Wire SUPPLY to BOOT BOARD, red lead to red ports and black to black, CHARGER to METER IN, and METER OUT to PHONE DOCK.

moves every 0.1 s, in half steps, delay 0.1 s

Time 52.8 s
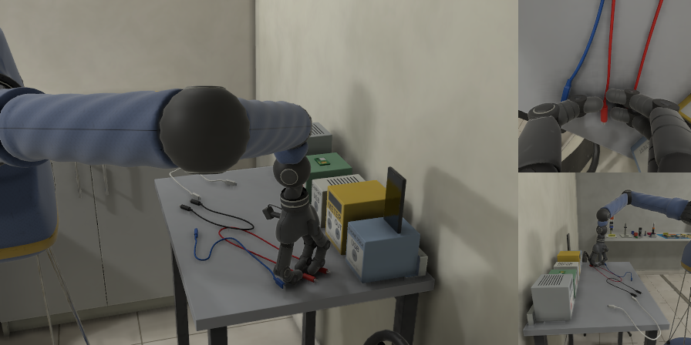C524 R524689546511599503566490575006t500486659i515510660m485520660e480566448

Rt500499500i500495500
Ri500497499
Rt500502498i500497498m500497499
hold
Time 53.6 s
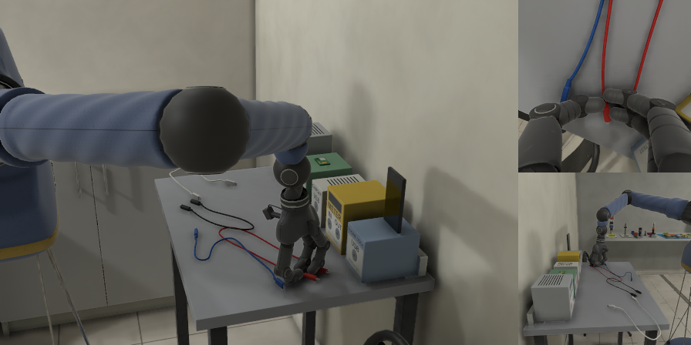C524 R524689546511599503566490575001t500489657i515507660m485518659e480566448

hold
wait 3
R498490501
R497480503
R496466509i500498499e495484497
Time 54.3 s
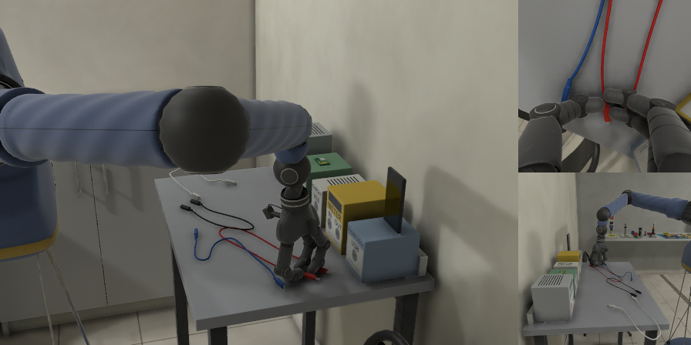C524 R524689546511599503566490575001t500489657i515507660m485518659e480566447

R497456519501500498500t500502499m500498499e497480503
R492446539503498495500i500497498e500474508
R484442561506498492500i500498499
R477442583507494488500
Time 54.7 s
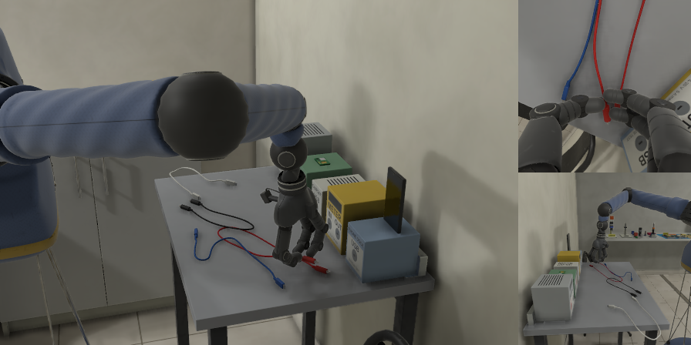C524 R523679551513599505565487575001t500489657i515507660m485518659e479562449

R471450597506488486500t500501500m500499500e522474542
R467462607506482486500e528472555
R468470609506478486500e530474562
R467476607502474485500e534476570
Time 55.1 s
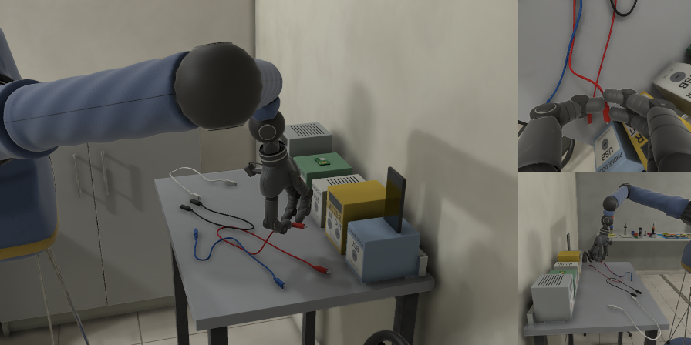C524 R517670572522597512555478580001t500489657i515507660m485518659e484555459

R465480607500472485500e537480581
R464484610499472488500e537480589
R466488611497470490500e534476601
R468492610496470493500e531478605
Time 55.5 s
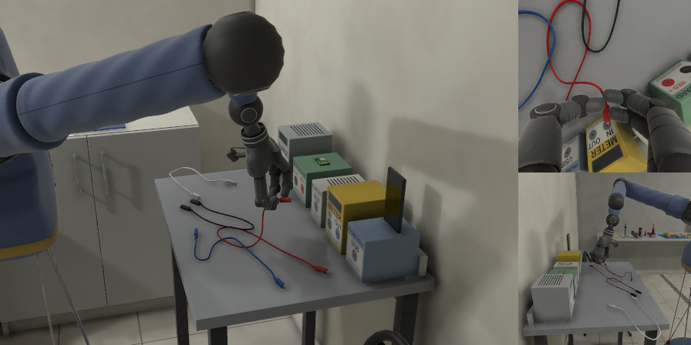C524 R510667595529594516536474590001t500489657i515506660m485518659e492548478

R468494610494470493500e529482612
R468496610491470496500e526486617
R468498610489470497500e521490621
R471502612489470499500e515492620
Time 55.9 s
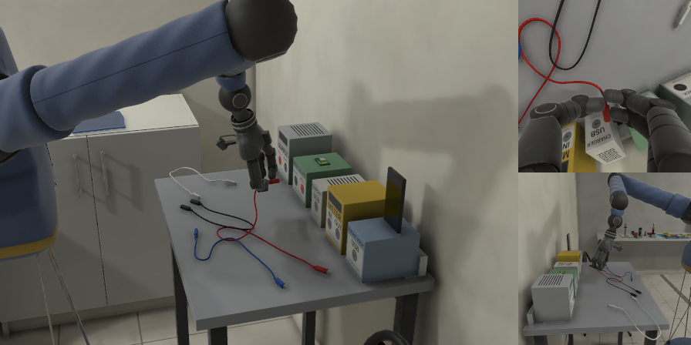C524 R504666619528594517514479597001t500489658i515506660m485518659e498543504

R473504611488468503500e510496620
R477506610487470506500e506500621
R479508612485470506500e503506622
R481512613486472508500e497512623
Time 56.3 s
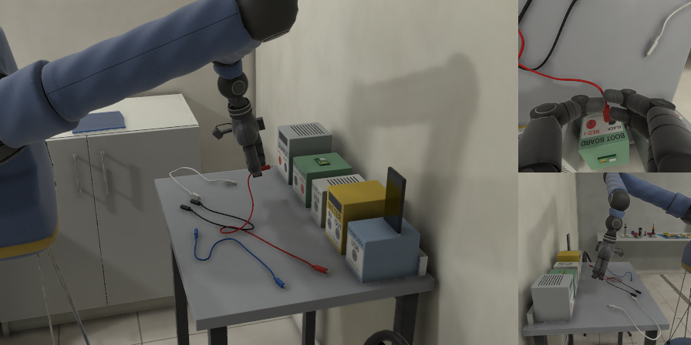C524 R499668642523597513492489599001t500489658i515506660m485518659e500540532

R483516613487474512500e494518620
R491520610487476514500e490526621
R499524608489480513500e487532618
R507530593491488511500
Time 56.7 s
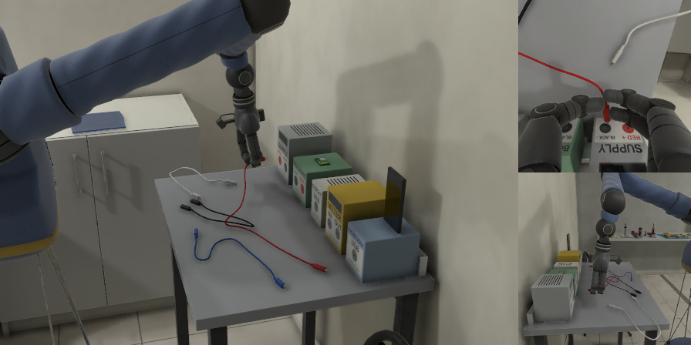C524 R496672666512599505474498597001t500489658i515506660m485518660e498543559

R516528574494494508500
R520522550
R518516528500500500500
R510508512
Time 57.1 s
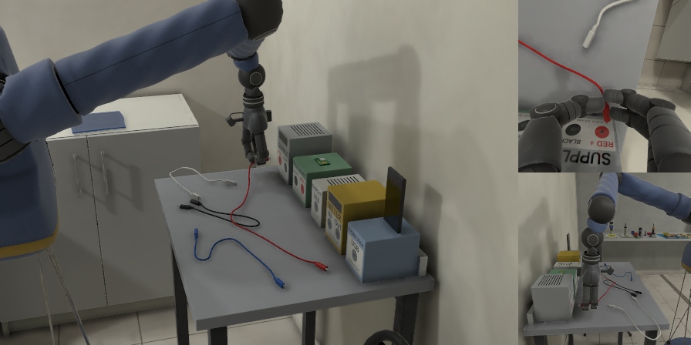C524 R500678680506600501470501595001t500489658i515506660m485518660e496550577

hold
hold
R498498501
hold
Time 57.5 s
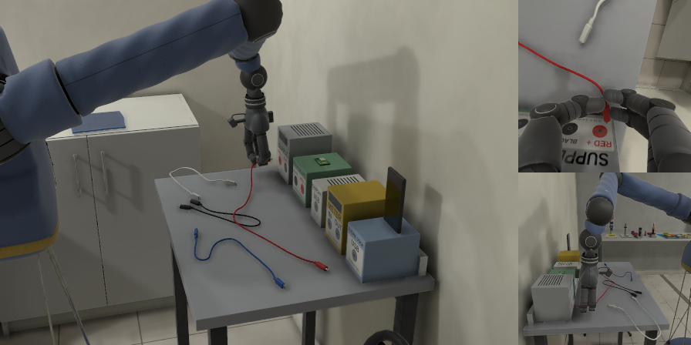C524 R500679681506600501470500595001t500489658i515506660m485518660e496551578

hold
R502498501502508499500
R506498500502516499500
R510498499500518500500
R511498501501518502500
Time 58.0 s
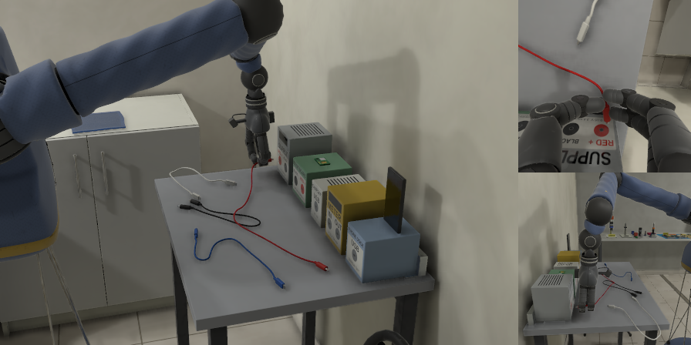C524 R501679681506600502476500597001t500489658i515506660m485518660e496552578

R509498502502518501500e502508501
R506498500502516499500e502508501
R504496501
R505496503500504500500
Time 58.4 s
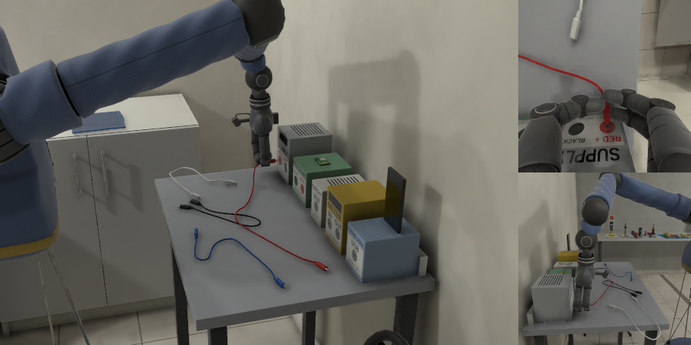C524 R504680681506600502488499599001t500489658i515506660m485518660e497553577

R505496505
R505498505
R505498503
R505498503
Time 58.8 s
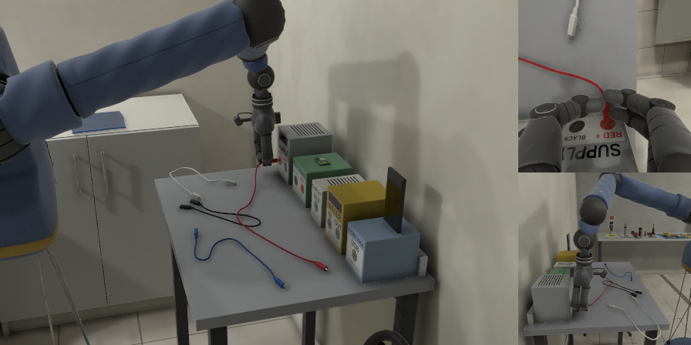C524 R505679682506600502490499600001t500489658i515506660m485518660e497554578

hold
Rt500502499
hold
hold
R505498503
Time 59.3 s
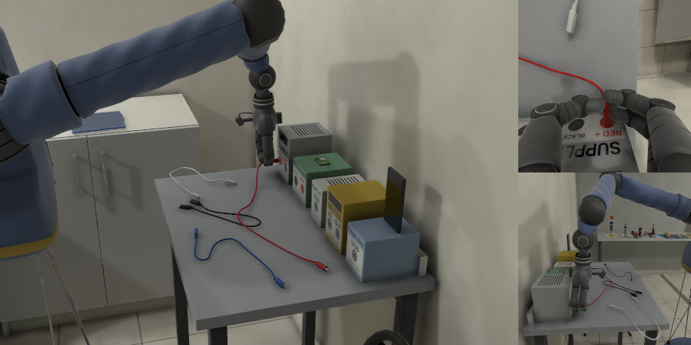C524 R506679682506600502490499600000t500489658i515506660m485518660e497554578

R509496504
R509496504
R507496504
R507498504
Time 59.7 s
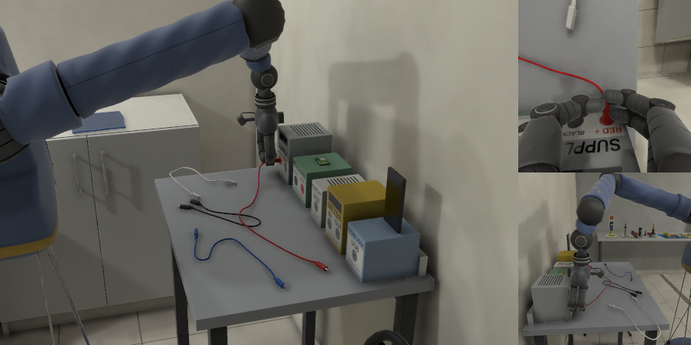C524 R507679682506600502490499599000t500489658i515506660m485518660e497554578

R509496504i500498499m500498499
hold
hold
Rm500499500
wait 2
R507496502t500501499i500500499
R504496501t500496500i500507501m500502500
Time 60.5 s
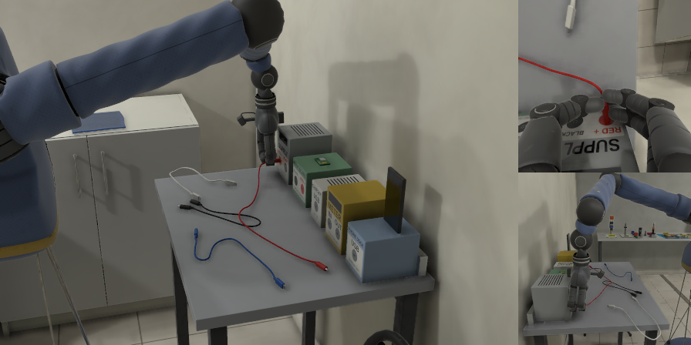C524 R508679682506600502490499599000t500488658i515505659m485517659e497555578

Rt500489502i500515501m500505501
R502496499t500487501i500517501m500506501
R492498500t500491500
R489496499m500503500
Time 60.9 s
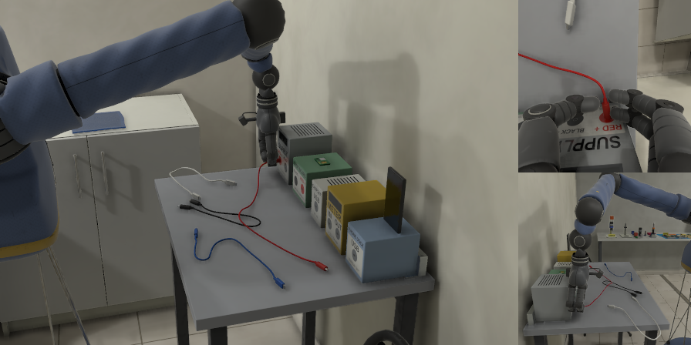C524 R509679682506600502490499600018t500479659i515518660m485521660e497554578

Ri500502500
hold
hold
hold
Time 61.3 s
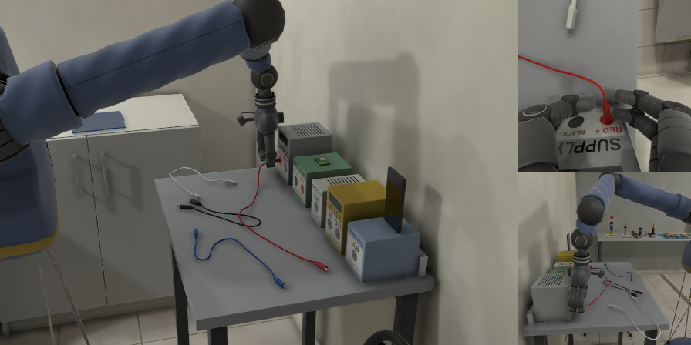C524 R508679682506600502490499600026t500475659i515523660m485523660e497554578

R496490501
R492482500
R489470499e494482500
R490464494
R493466475503500495500
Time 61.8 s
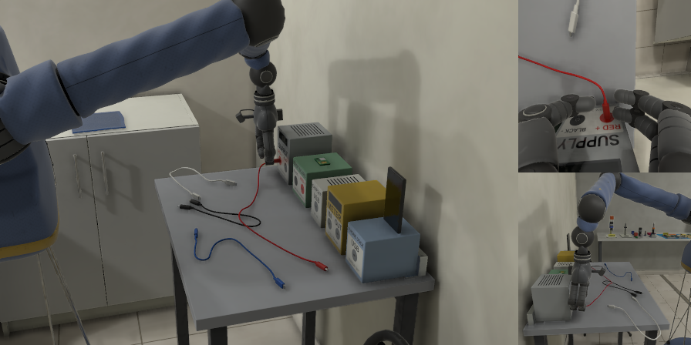C524 R507676682506600502490499600026t500475659i515523660m485523660e496552577

R497476451506502492500
R505484422509506489500
R511488404513512486500e523486388
R514492392515518486500e520490376
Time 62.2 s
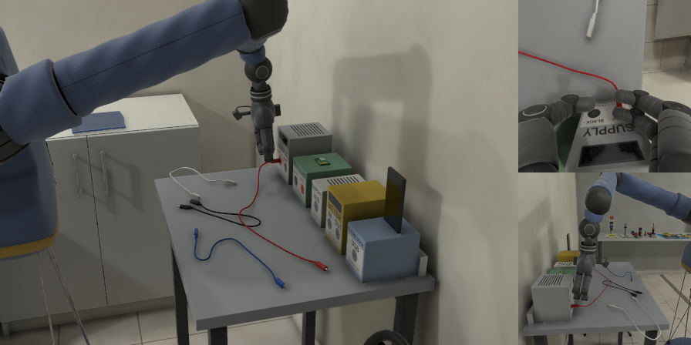C524 R507671672511599506492495600026t500475659i515523660m485524660e499547564

R517494387515522486500e516498371
R519498387515524487500e514508370
R520498386514526490500e508510371
R520500386512528492500e502514373
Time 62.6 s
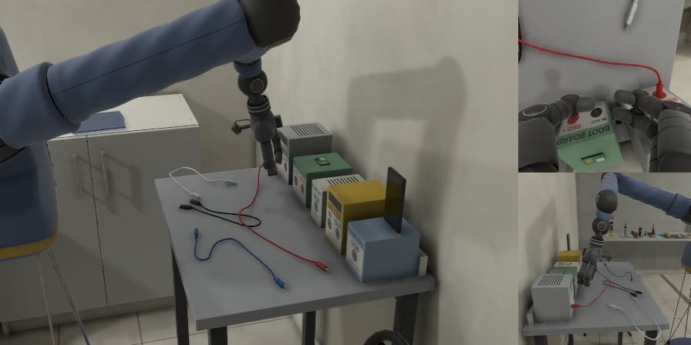C524 R511670649524596515506483598026t500475659i515523660m485524660e502546536

R521502388513528494500e496518374
R521502388512528497500e492522374
R521502388510528499500e486524375
R521504388509528502500e480524377
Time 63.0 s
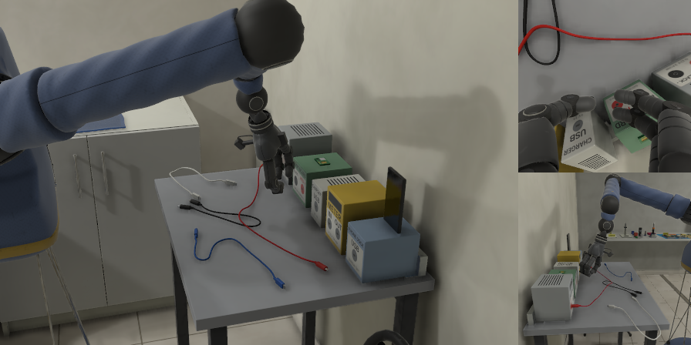C524 R517670624531593519525473593026t500475659i515523660m485524660e501548509

R521504388507528502500e476524382
R523506388505530505500e472528383
R523506388504530507500e467530389
R523508388503528510500e463526396
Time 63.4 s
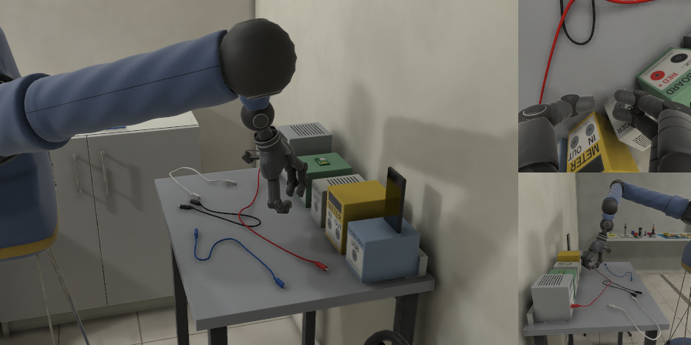C524 R522672600533593518544468584026t500475659i515523660m485524660e496553484

R521508388501528510500e461524405
R522512390499528513500e462526415
R522514392497528513500e463524427
R521516405495524512500e470518444
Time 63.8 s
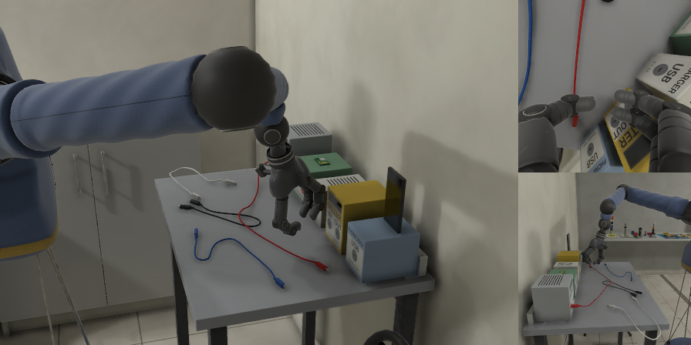C524 R527674576529595514563470572026t500475659i515523660m485523660e488558463

R515516421494518510500
R510516445494510508500
R505516467495504505500
R503508487497502503500
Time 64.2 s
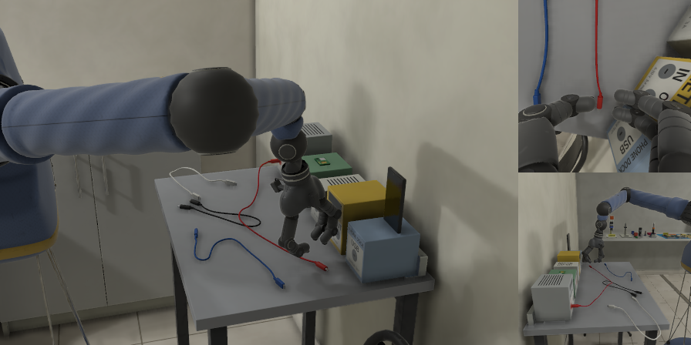C524 R531679558523597508574478563026t500475659i515523660m485523660e483562453

R499500496
hold
hold
hold
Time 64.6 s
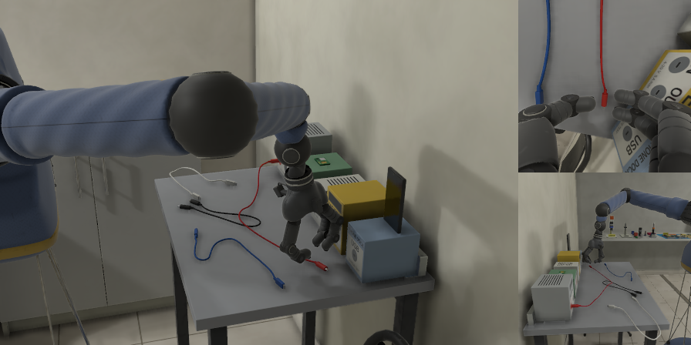C524 R531680556521598506575480563026t500475659i515523660m485524660e482563452

R499498502
hold
R499498502
R499496502
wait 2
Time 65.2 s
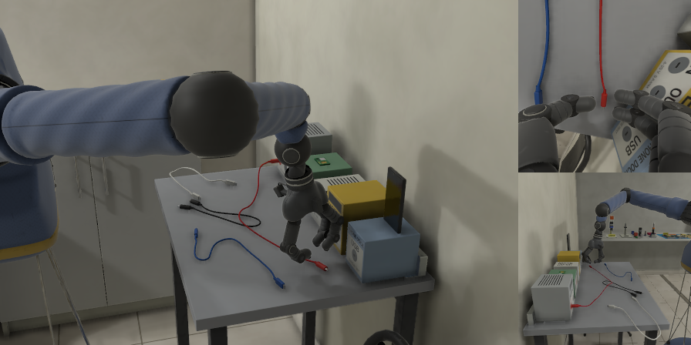C524 R532680556521598506575480563026t500475659i515523660m485524660e483563453

hold
R501508504502500501500t500503499i500498499m500499499
R504520507505502503500t500508496i500494497m500494497
R504526507t500502499i500498499m500499499
R502524506502502501500t500507497i500494498m500494498
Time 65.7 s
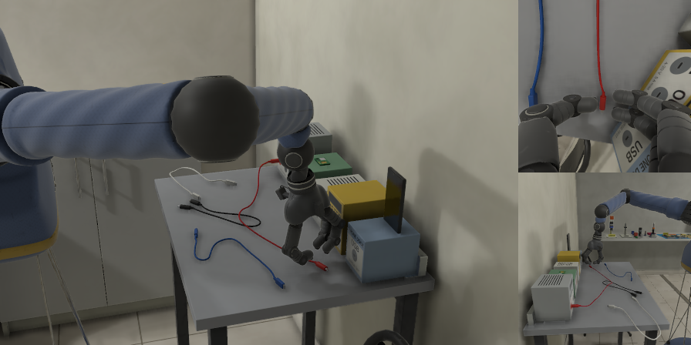C524 R532683557520598508576479562018t500480656i515520659m485521658e483564453

R497520503497500505500t500499502i500500502m500499502e513508515
R494518500492500510500t500502500i500497500m500497500e518496528
R489512499486500518500t500497502i500502501m500502501
R489508497483502521500i500501501m500501501
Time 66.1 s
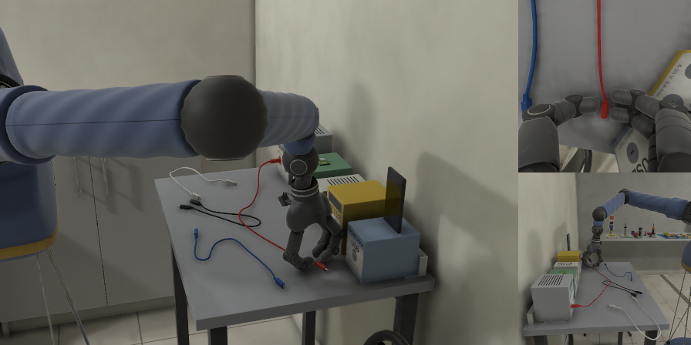C524 R532688557514599505577486562014t500481657i515518659m485518659e486565456

R491506498486502516500
R495506497491500511500t500499501
R495504497
hold
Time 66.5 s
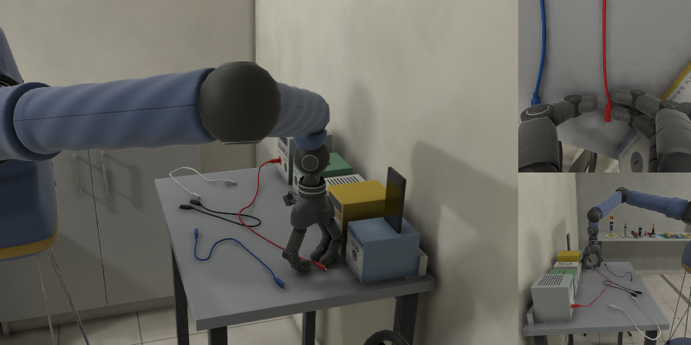C524 R531689557504600496578499563018t500479658i515519660m485520659e491563466

Rm500499502
hold
hold
Rt500501500m500500502
Rt500505500i500495500m500501501
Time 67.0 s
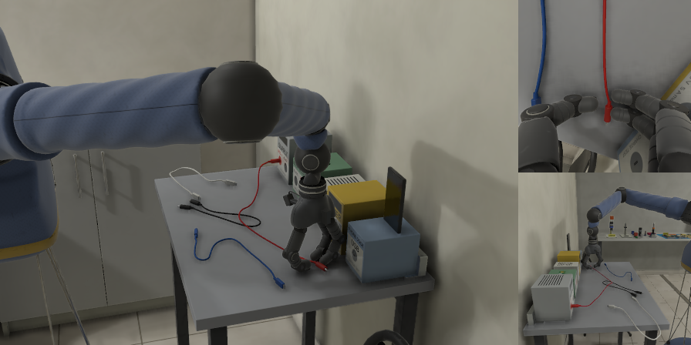C524 R531689557504600496578500563018t500479659i515519660m485520659e491563466

hold
Rt500504500i500495500
Rt500503500i500495500m500501501
Rt500503500
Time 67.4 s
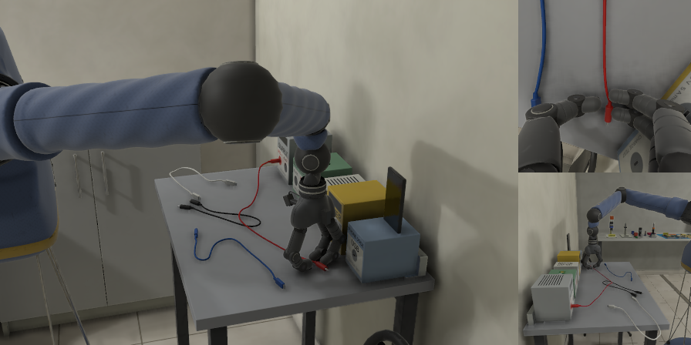C524 R531690557504600496578500563012t500484659i515515660m485521659e491563466

Rt500503500i500496501
Rt500503500i500496501
Rt500503500i500496501
Rt500503500i500495500
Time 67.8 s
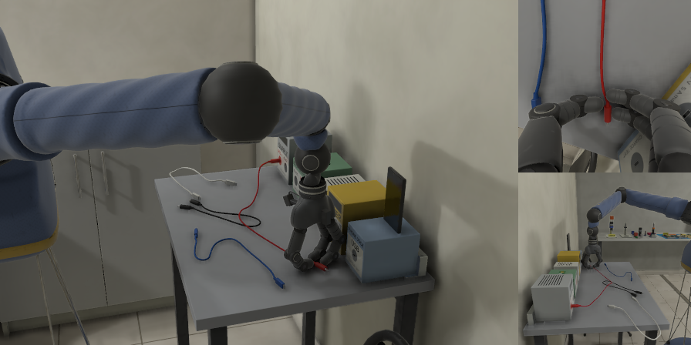C524 R531690556504600496578500562006t500487659i515511660m485522660e491563466

Rt500503500
Rt500503500i500496501
Rt500503500i500496501
Rt500504500i500496501
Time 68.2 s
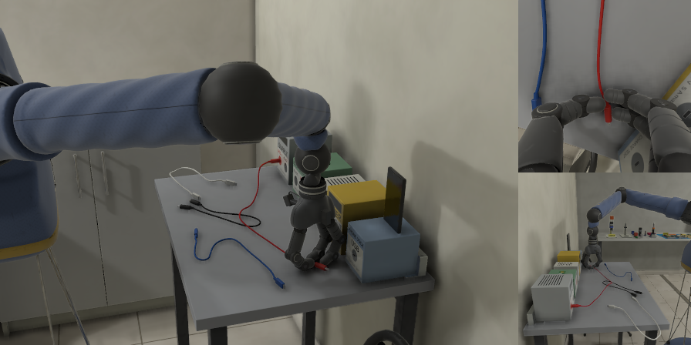C524 R531690556503600496578500562002t500490659i515508660m485522660e491563466

Rt500500499i500499500m500499500
Rt500502498i500497499m500496499
Rt500503497i500497498
hold
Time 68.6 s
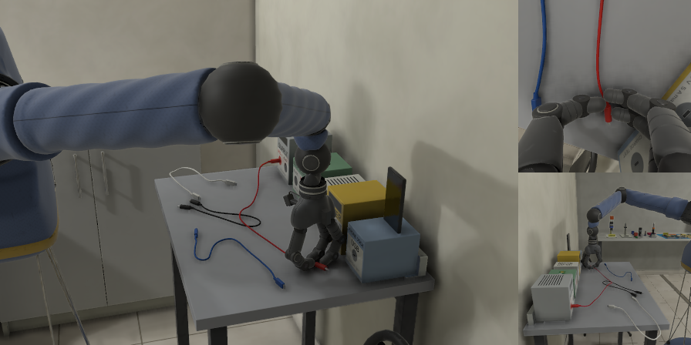C524 R531690556503600496578500562001t500491659i515507660m485521660e491563466

Rt500504498i500496499m500497499
Rt500504498
Rt500505497i500495498m500497498
Rm500497498
